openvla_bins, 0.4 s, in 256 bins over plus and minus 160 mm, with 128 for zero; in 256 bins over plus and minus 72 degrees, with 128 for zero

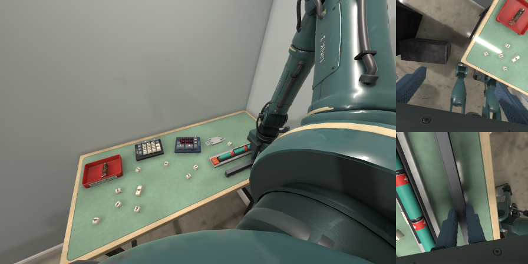R 236 110 597, 0 75 66, 42 60 -68, 15. L -401 85 194, 0 75 66, 77 -42 48, 110. Base. Head -39 41. Camera 1307, 0 -75 -66

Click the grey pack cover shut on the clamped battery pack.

130 124 125 145 123 134 21 128 128 128 128 128 128 255 128 128 128 128 128
